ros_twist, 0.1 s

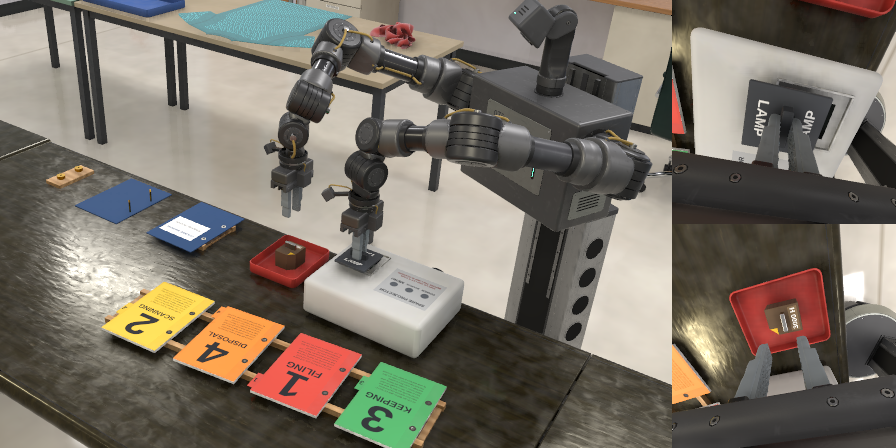R 596 -241 164, 0 0 -100, -90 -44 0, 30. L 529 -32 138, 1 0 -100, -90 -44 -1, 11. Base. Camera 1388 1220 1085, -46 -73 -50, -86 51 5

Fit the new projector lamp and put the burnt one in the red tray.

right_twist: {linear: {x: 0.000, y: 0.000, z: 0.000}, angular: {x: 0.00, y: 0.00, z: 0.00}}
right_gripper: {position: 0.030}
left_twist: {linear: {x: -0.069, y: -0.033, z: -0.011}, angular: {x: 0.00, y: 0.00, z: 0.00}}
left_gripper: {position: 0.000}
cmd_vel: {linear: {x: 0.000, y: 0.000}, angular: {z: 0.00}}
